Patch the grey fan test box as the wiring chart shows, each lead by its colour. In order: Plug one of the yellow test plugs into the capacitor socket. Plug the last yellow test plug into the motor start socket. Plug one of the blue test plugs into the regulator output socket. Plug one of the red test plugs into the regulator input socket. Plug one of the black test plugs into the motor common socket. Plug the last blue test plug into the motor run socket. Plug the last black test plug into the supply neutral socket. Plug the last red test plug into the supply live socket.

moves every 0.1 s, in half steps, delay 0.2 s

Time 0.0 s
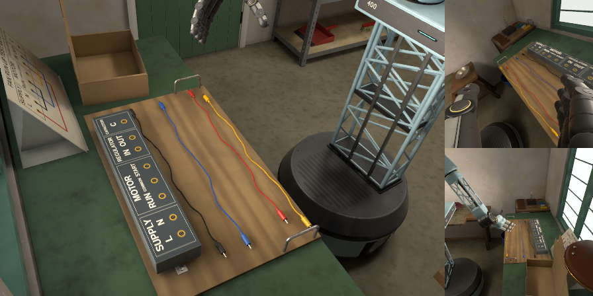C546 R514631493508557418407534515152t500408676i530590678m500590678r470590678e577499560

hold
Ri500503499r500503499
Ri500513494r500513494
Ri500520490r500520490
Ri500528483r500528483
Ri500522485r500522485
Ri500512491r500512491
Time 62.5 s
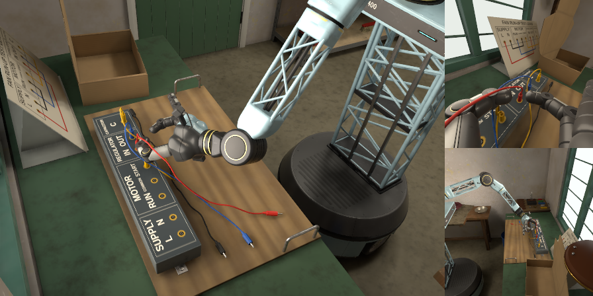C546 R466676431413535534533490594023t500476658i530625657m500522660r470624657e581556450

R512470522528456485500
R501474536535460489500
R493482550541462495500
R483492562543464499500
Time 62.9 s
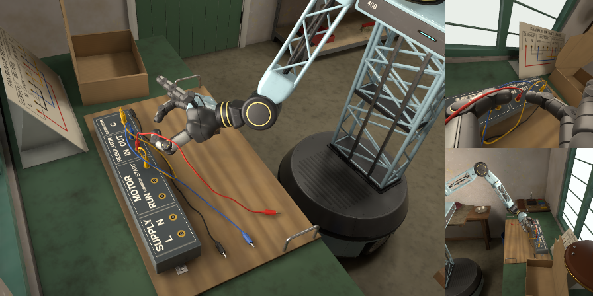C546 R470669432410541513502473596023t500476658i530625657m500522660r470624657e585543454

R474504576544466501500
R466514585543466503500
R459526592541462502500
R454534596539462494500
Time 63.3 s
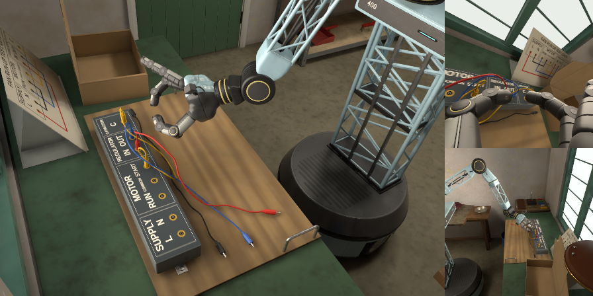C546 R466667445409540501476445580023t500476658i530625657m500522660r470624657e584538458

R452540597537462485500
R453542591535466477500
R458544580533470469500e442490579
R460542565533476462500
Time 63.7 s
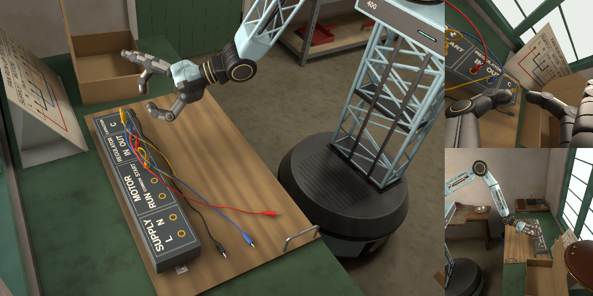C546 R457674464412545488455426550023t500476658i530625657m500522660r470624657e572540468

R466538554534480457500
R471534543532486456500
R474530534531490458500
R480530525531494458500
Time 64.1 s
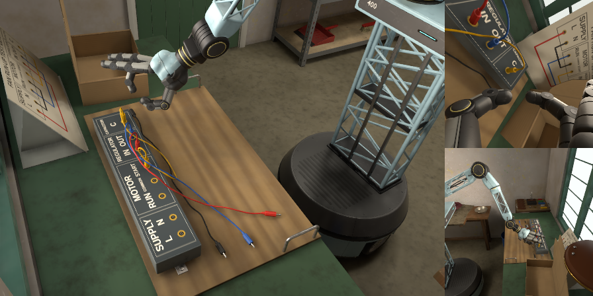C546 R449685480432572489427434518023t500476658i530625657m500522660r470624657e558538487

R480528521532496459500
R481528519531496461500
R483532516530498462500e466574502
R484536514532498463500e469594485
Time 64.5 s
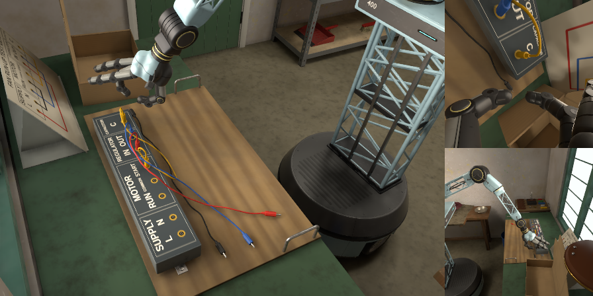C546 R445691485453588503412453502023t500476658i530625657m500522660r470624657e552542495

R489536507529498469500e475594484
R491528506521500478500e480580487
R494516506513500487500
R499508502
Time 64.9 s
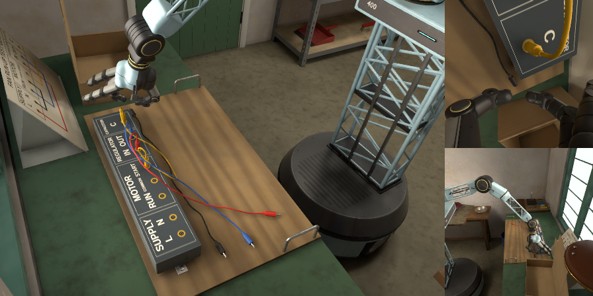C546 R442699489479595524402480492023t500476658i530625657m500522660r470624657e544564495

R501502498
hold
hold
hold
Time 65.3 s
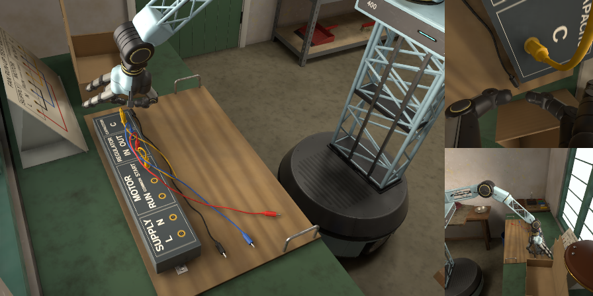C546 R441700490483594528402484492023t500476658i530625657m500522660r470624657e544567494

R503516499500504496500t500498500m500502500
R504530498500508493500m500503500
R504544498501510491500t500498500
R503542499501508491500
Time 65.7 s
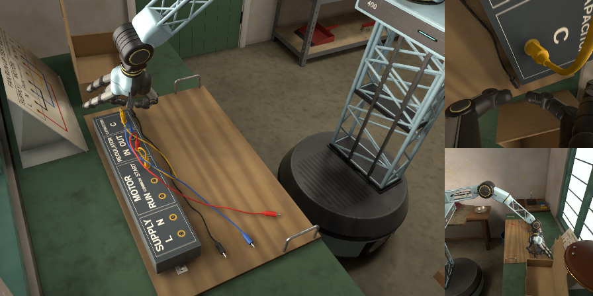C546 R442703490486595528401487494025t500475658i530625657m500523660r470624657e543571494

R504534500
R502520501498502499500
R500508500
R500508500
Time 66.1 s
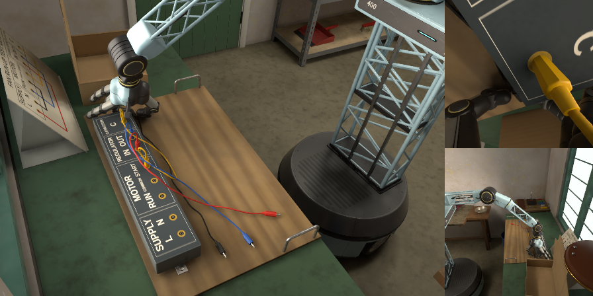C546 R443709489491595529400491498027t500475657i530625657m500524660r470624657e541579495

Rt500499502
Rt500499502
Rt500501502m500498500
Rt500504502m500495500
Rt500504501m500495500
R500508500502500501500m500495500
